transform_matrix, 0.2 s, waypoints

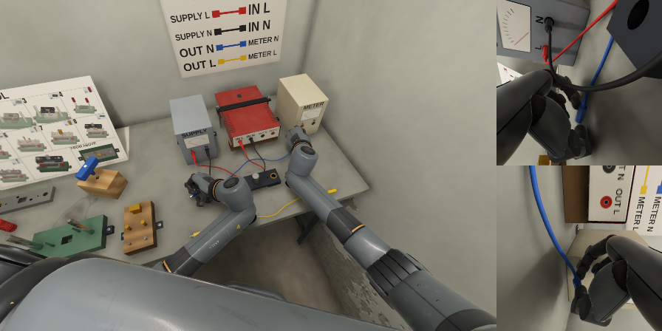R 699 -84 33, 62 -49 -61, 70 69 16, 0, tips 16 35 107, 25 57 108, 6 45 63, -14 43 56. L 395 259 7, -30 56 -77, -79 -60 -13, 12, tips 17 -27 108, 26 -66 109, 6 -44 75, -13 -41 67. Base. Head 12 55. Camera 121 15 635, 56 12 -82, 21 -98 0
right matrix: -0.345 0.704 0.621 0.699 0.532 0.691 -0.489 -0.084 -0.774 0.161 -0.613 0.033; gripper: 0.000; thumb: 0.016 0.035 0.107; index: 0.025 0.057 0.108; middle: 0.006 0.045 0.063; ring: -0.014 0.043 0.056
left matrix: 0.543 -0.786 -0.297 0.395 -0.569 -0.604 0.558 0.259 -0.618 -0.134 -0.775 0.007; gripper: 0.012; thumb: 0.017 -0.027 0.108; index: 0.026 -0.066 0.109; middle: 0.006 -0.044 0.075; ring: -0.013 -0.041 0.067
base: 0.000 0.000 0.000
head: 0.207 0.956

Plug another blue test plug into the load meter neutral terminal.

right matrix: -0.345 0.704 0.621 0.699 0.532 0.692 -0.489 -0.084 -0.774 0.161 -0.613 0.033; thumb: 0.020 0.046 0.102; index: 0.024 0.048 0.104; ring: -0.013 0.043 0.056
left matrix: 0.542 -0.785 -0.299 0.393 -0.568 -0.605 0.558 0.258 -0.619 -0.133 -0.774 0.007; index: 0.026 -0.067 0.109
head: 0.206 0.955
